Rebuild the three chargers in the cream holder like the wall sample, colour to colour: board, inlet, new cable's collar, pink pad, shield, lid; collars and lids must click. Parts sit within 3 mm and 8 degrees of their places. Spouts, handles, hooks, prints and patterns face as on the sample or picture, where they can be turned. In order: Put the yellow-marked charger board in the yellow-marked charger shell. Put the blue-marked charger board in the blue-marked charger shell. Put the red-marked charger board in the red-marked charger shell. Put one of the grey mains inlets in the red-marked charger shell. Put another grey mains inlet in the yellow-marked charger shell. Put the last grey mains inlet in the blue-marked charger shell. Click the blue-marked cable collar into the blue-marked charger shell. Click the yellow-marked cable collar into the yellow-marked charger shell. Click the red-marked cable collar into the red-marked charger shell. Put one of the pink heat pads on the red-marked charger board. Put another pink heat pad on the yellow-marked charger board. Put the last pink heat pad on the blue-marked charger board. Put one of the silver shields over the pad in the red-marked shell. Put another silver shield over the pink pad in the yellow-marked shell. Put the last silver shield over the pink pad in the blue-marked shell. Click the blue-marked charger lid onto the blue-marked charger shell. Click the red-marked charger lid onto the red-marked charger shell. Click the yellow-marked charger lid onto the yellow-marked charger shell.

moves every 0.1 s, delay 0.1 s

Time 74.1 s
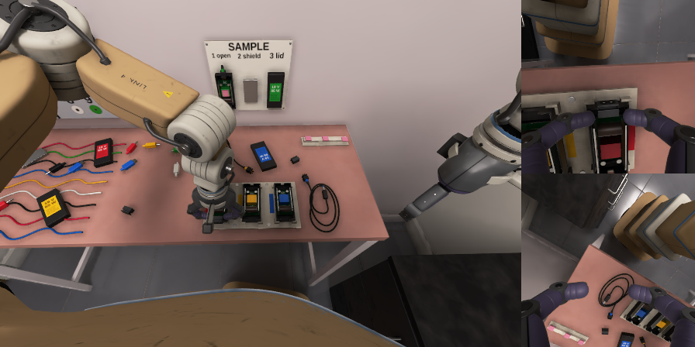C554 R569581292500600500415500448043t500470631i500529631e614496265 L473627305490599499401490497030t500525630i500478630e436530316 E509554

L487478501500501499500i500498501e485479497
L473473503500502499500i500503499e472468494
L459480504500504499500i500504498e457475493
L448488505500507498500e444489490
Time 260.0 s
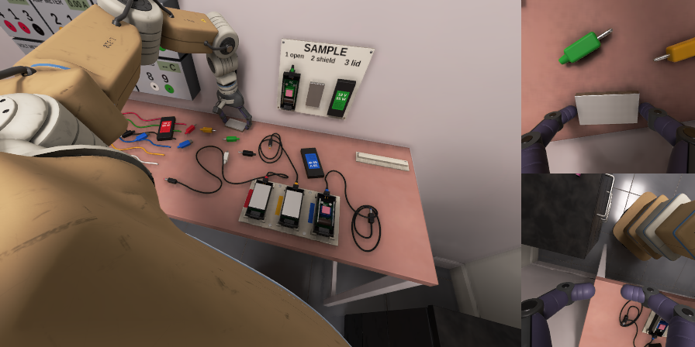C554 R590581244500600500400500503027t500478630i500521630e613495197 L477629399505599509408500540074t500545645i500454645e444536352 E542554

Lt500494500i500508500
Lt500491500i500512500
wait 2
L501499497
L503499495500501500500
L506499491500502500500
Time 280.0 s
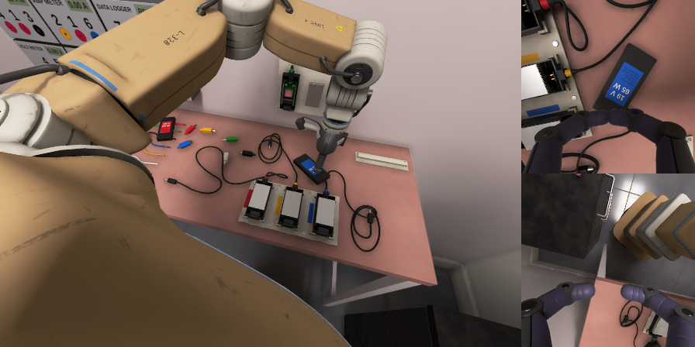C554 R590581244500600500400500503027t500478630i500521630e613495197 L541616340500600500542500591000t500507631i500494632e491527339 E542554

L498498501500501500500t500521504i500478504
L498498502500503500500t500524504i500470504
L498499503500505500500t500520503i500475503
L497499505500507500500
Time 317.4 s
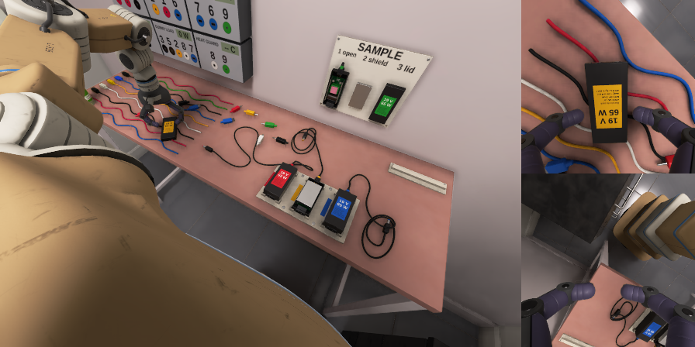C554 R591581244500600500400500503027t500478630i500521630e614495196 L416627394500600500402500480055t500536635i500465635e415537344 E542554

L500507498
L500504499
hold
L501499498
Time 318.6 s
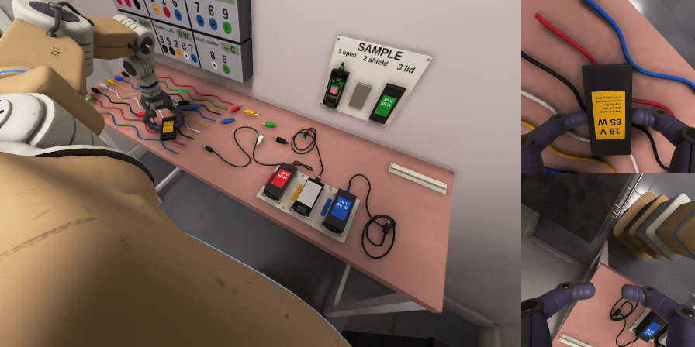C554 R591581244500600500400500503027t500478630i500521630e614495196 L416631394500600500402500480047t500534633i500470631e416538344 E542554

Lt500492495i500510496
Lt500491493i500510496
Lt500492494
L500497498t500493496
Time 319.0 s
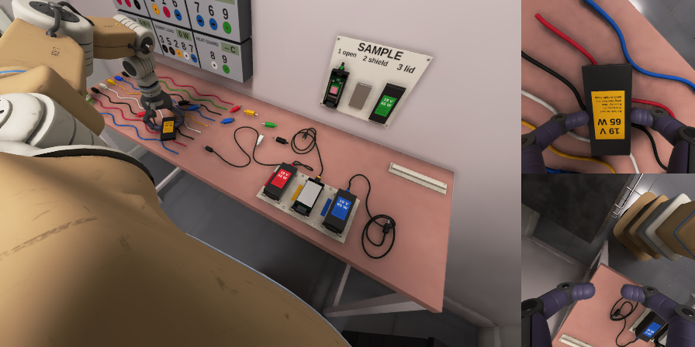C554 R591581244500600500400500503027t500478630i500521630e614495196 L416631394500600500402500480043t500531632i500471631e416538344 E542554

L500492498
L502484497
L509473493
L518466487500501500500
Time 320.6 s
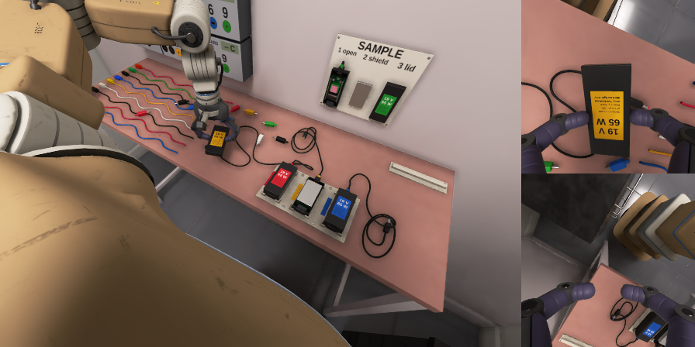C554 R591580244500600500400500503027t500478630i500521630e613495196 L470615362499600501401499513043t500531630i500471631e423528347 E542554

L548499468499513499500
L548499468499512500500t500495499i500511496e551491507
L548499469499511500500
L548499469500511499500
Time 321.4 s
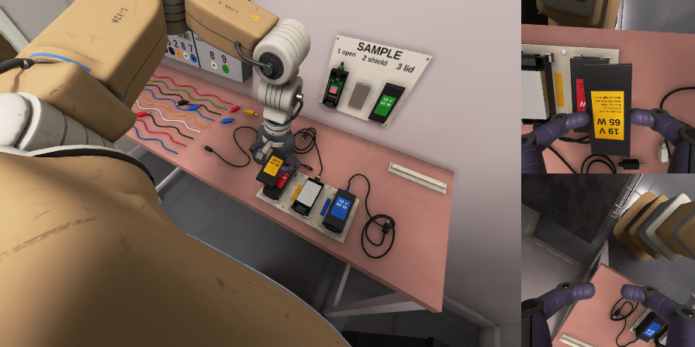C554 R590581244500600500400500503027t500478630i500521630e613495197 L512616337499600500411499545043t500531630i500472631e466522349 E542554

L543503472500504500500
L537506476500502499500
L525508483500502499500
L512509492
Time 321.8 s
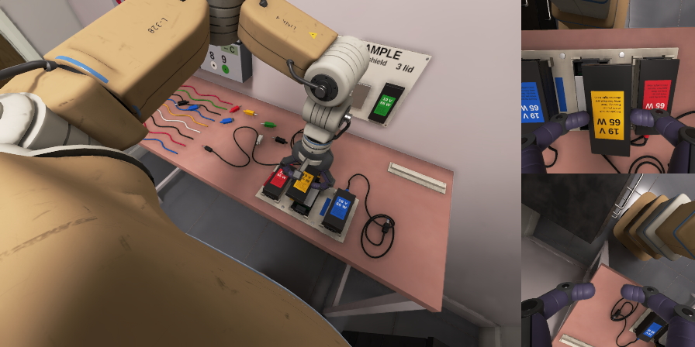C554 R590581244500600500400500503027t500478630i500521630e613495197 L531618325499600500414499550043t500531630i500472631e486524341 E542554

L503506497
hold
hold
hold
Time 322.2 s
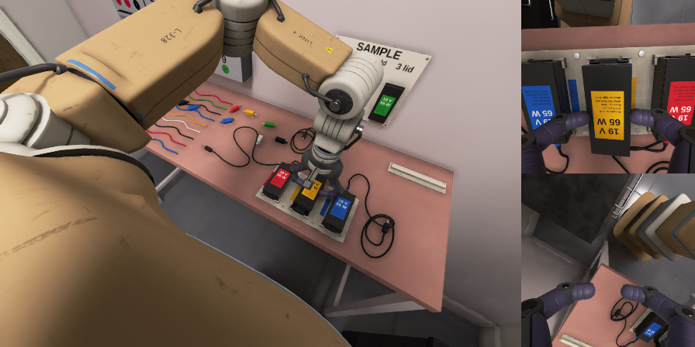C554 R590581244500600500400500503027t500478630i500521630e613495197 L534621323500600500414500551043t500531630i500472631e489526339 E542554

hold
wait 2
L497499501
hold
hold
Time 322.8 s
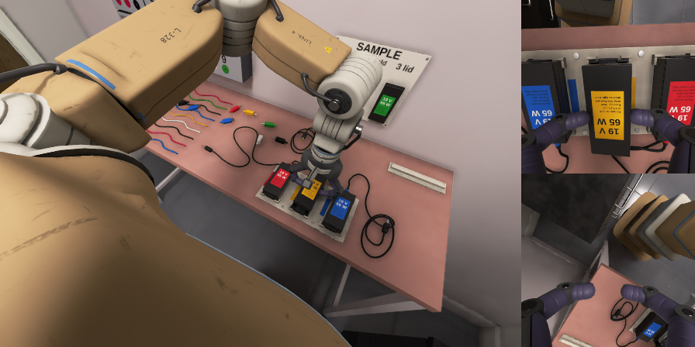C554 R590581244500600500400500503027t500478630i500521630e613495197 L534621323500600500414500551043t500531630i500472631e489526340 E542554

hold
L498500499498500496500
L497501499496500493500
L496502499496501492500
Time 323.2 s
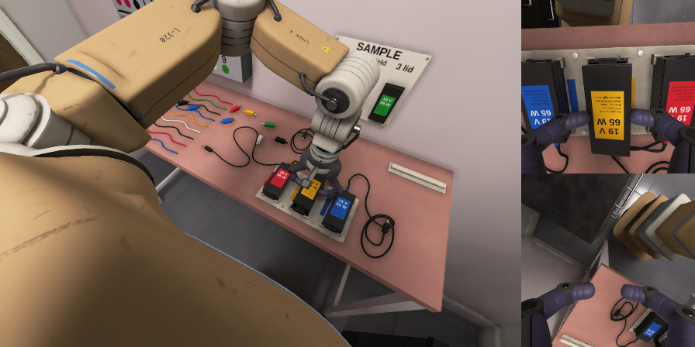C554 R590581244500600500400500503027t500478630i500521630e613495197 L534621324502600499414502551043t500531630i500472631e487527341 E542554

L497502498496501492500
hold
L499500499499500498500i500511495
L499501499
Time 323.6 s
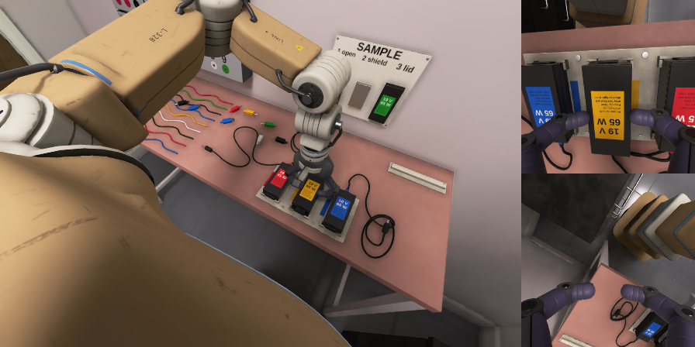C554 R590581244500600500400500503027t500478630i500521630e613495196 L534622323512599494415513552043t500531630i500472631e480529345 E542554

L499502499
hold
hold
hold
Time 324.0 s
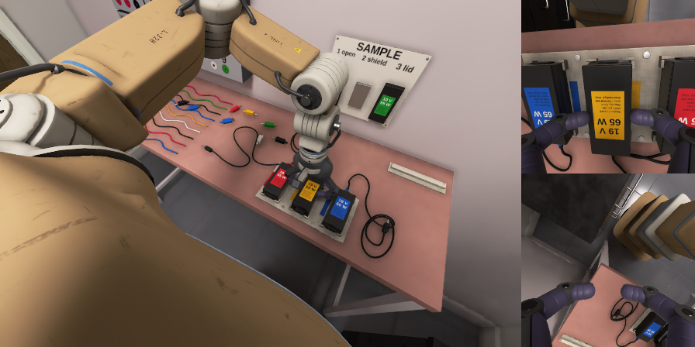C554 R590581244500600500400500503027t500478630i500521630e613495197 L533623323512599494415514552043t500531630i500472630e480530345 E542554

L499500499t500490497i500517492
L499502499t500485495i500523488
L499503499i500523487
hold
L500500499
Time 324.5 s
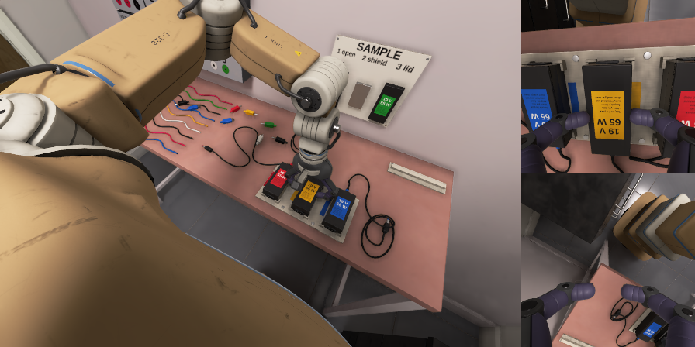C554 R590581244500600500400500503027t500478630i500521630e613495197 L533624323512599494415514552043t500531631i500472630e480530345 E542554

L500501499
L499506499
L499510500
L499513500
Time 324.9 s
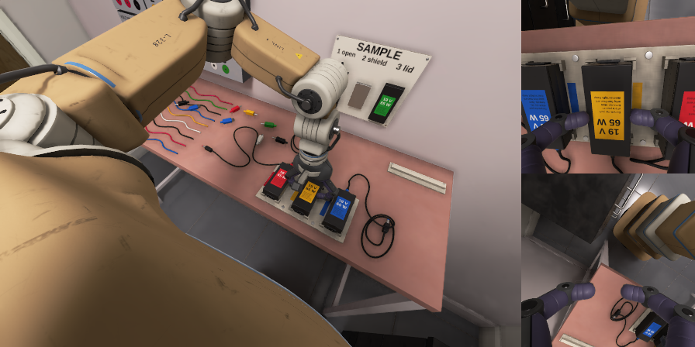C554 R590581245500600500400500503027t500478630i500521630e613495197 L534625323512599494415514552043t500531630i500471630e481531346 E542554

L498515500t500485494i500523490
L498514500
L498511500
L498505499
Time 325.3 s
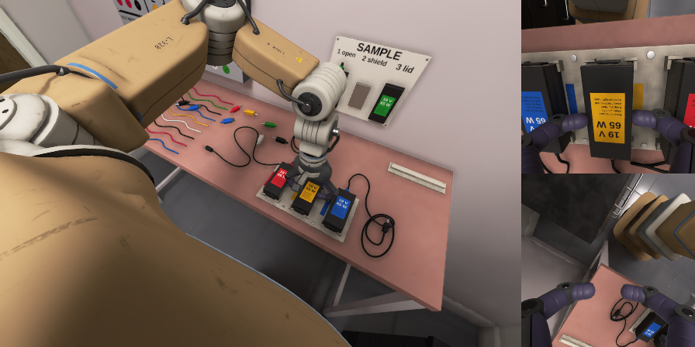C554 R591581245500600500400500503027t500478630i500521630e613495198 L534627323513599494416514552044t500532628i500471626e481533346 E542554

L498498499
L498493499e500492499
L498489499
L498490499
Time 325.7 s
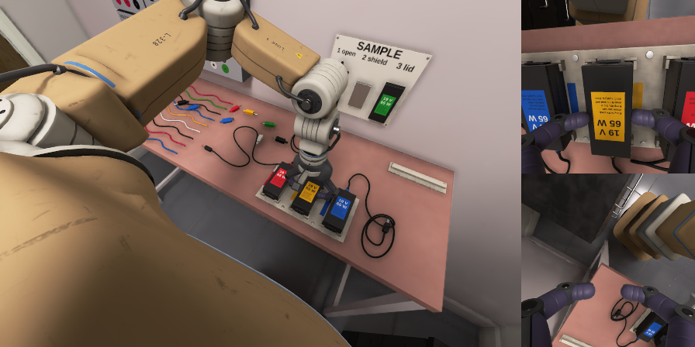C554 R591580245500600500400500503027t500478630i500521630e613495197 L534624323512599494415514552043t500532630i500472629e481530345 E542554

hold
hold
hold
hold
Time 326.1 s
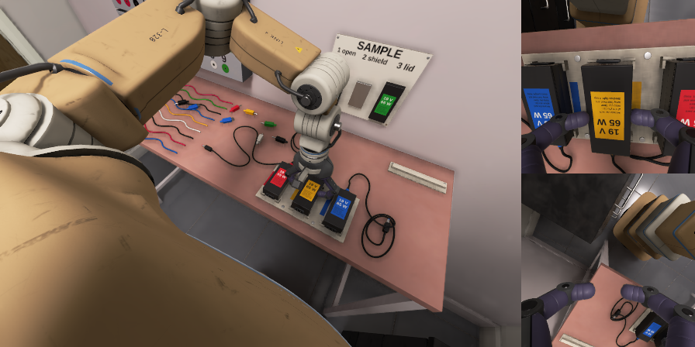C554 R590580244500600500400500503027t500478630i500521630e613495196 L534623323512599494415514552043t500531630i500472630e480529345 E542554

hold
hold
hold
Li500524488
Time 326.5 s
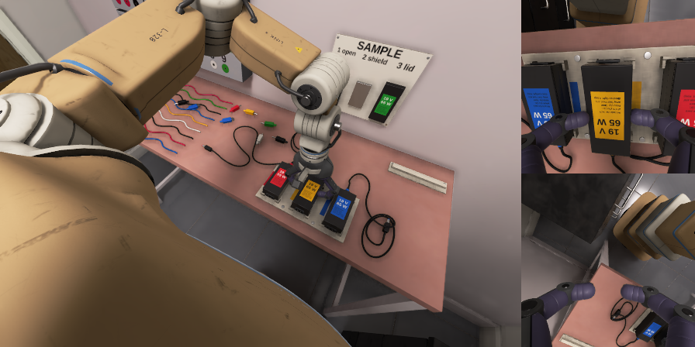C554 R590580244500600500400500503027t500478630i500521630e613495196 L534623323512599494415514552043t500531630i500472630e480529345 E542554

hold
hold
hold
hold
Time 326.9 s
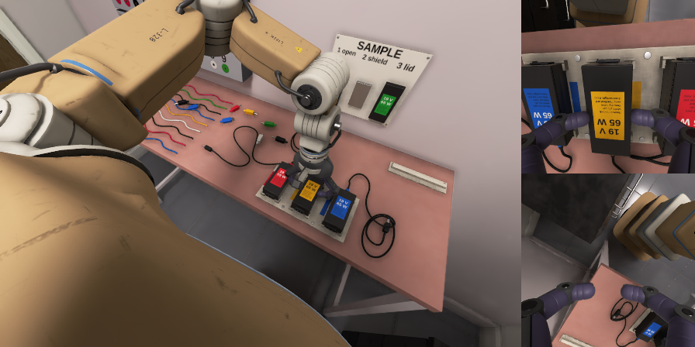C554 R590580244500600500400500503027t500478630i500521630e613495196 L534623323512599494415514552043t500532630i500472630e480529345 E542554

hold
hold
hold
hold
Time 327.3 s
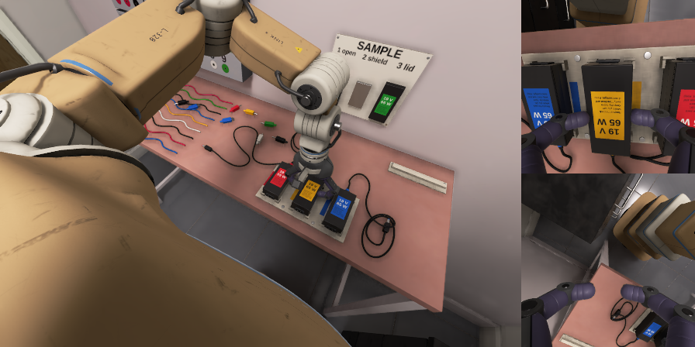C554 R590580244500600500400500503027t500478630i500521630e613495196 L534623323512599494415514552043t500532630i500472630e480529345 E542554

L499501500
L499504500t500488496i500518492
Lt500496499i500507498
Lt500501501i500499500
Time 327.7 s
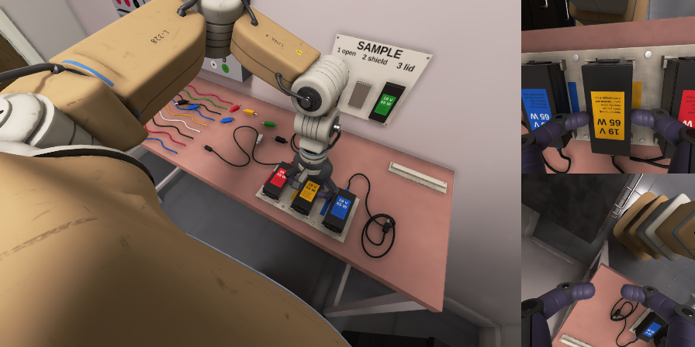C554 R590580244500600500400500503027t500478630i500521630e613495196 L534624323512599494415514552043t500532630i500472630e480529345 E542554

Lt500503505i500497500
Lt500504506i500496502
L499499499
Lt500501500i500495504
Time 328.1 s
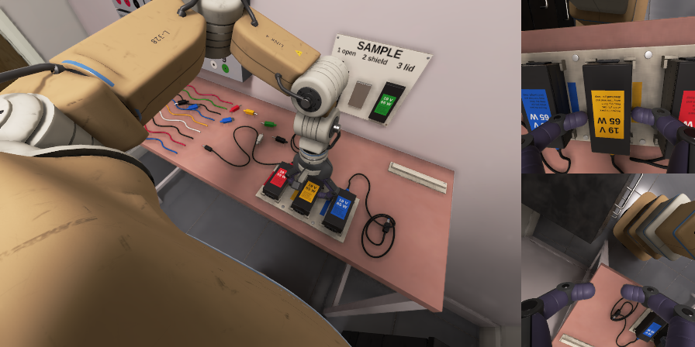C554 R590580244500600500400500503027t500478630i500521630e613495196 L534624323512599494415514552049t500535635i500469631e480530345 E542554

hold
Li500497503
hold
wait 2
L498492500t500502503i500495507
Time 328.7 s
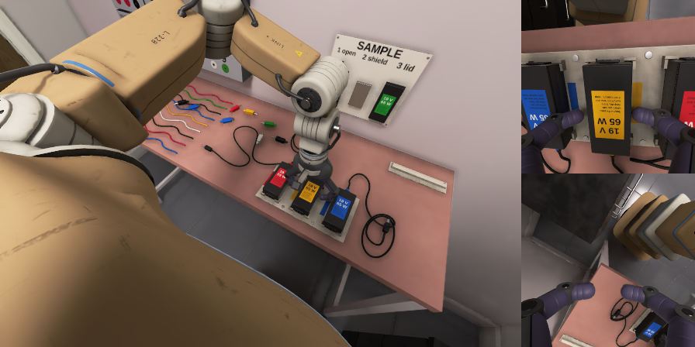C554 R590580244500600500400500503027t500478630i500521630e613495196 L534624323512599494415514552054t500535634i500464635e481530345 E542554

L497484500t500513512i500491511
L495471501i500489510
L492460502
L484453502
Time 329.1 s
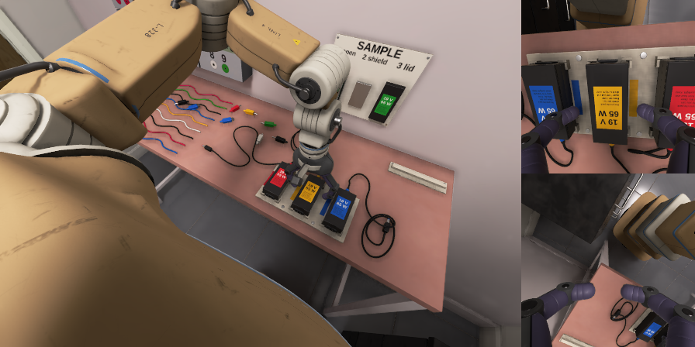C554 R590580244500600500400500503027t500478630i500521630e613495196 L533618323513599494415514552073t500546644i500456645e478526345 E542554

L475453501
L467463500500500501500
L463477499e468484504
L469488499
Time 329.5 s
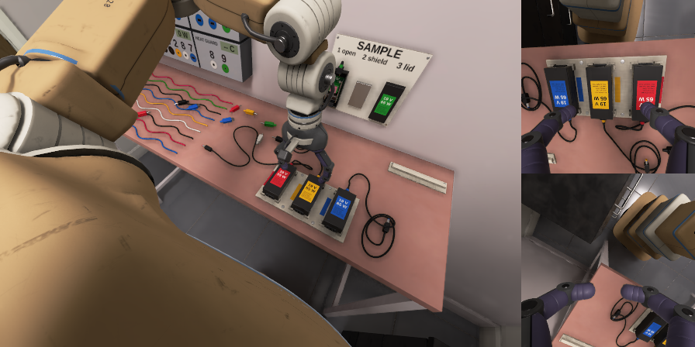C554 R590580244500600500400500503027t500478630i500521630e613495196 L523600324513599494415514552079t500548646i500452646e467515347 E542554

L479495499
L490498499
hold
L499499499
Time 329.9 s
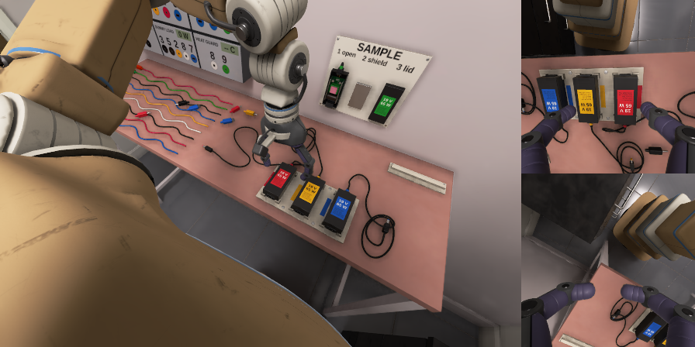C554 R591581245500600500400500503027t500478630i500521630e613495197 L514597324512599494415514552079t500548646i500452646e458513348 E542554

hold
hold
hold
hold
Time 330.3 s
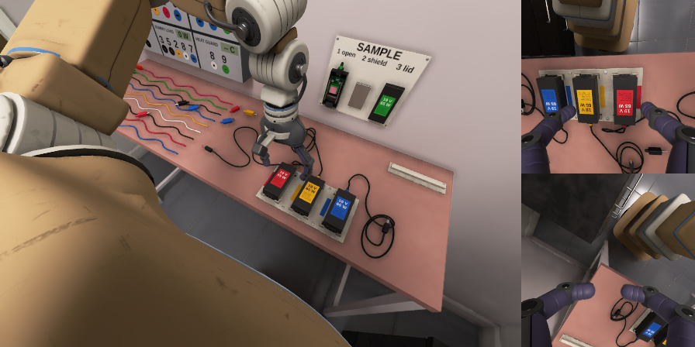C554 R590581245500600500400500503027t500478630i500521630e613495197 L514597324512599494415513552079t500548646i500452646e458513348 E542554

hold
hold
hold
hold
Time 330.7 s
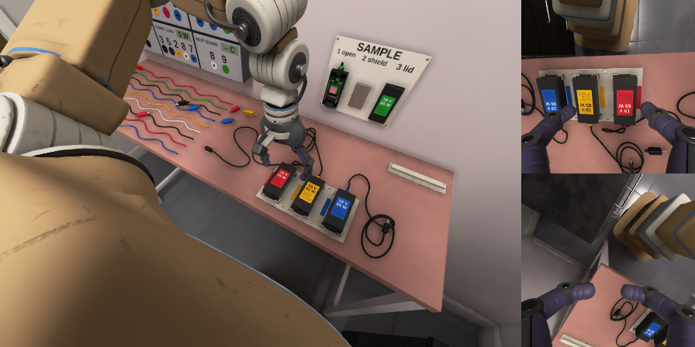C554 R591581245500600500400500503027t500478630i500521630e613495197 L514597324512599494415513552079t500548646i500452646e458513348 E542554

done
